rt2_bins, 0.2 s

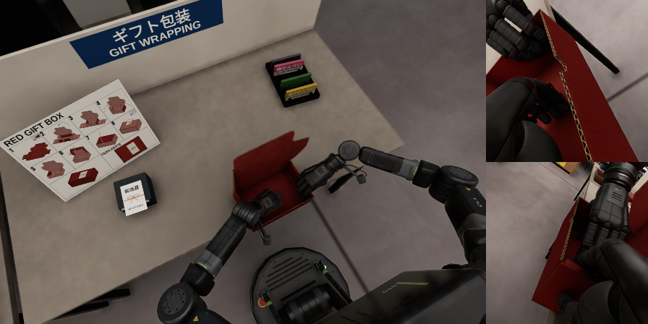R 386 -122 819, -13 26 -96, 0 96 27, 3, tips 14 44 119, 21 62 125, 4 63 124, -12 63 121, -27 67 109. L 407 41 798, 15 1 -99, -9 100 -1, 67, tips 17 -6 124, 20 -88 125, 4 -87 125, -13 -87 122, -28 -89 109. Base. Camera 234 237 1818, 34 -18 -92, -44 -90 1

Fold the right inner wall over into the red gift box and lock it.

0 127 129 127 128 128 128 254 127 126 129 128 130 129 128 129 128 128 128 128 128 128 128 128 128 128 128 128 128 62 127 127 128 128 128 128 128 128 128 128 128 128 128 128 128 128 128 128
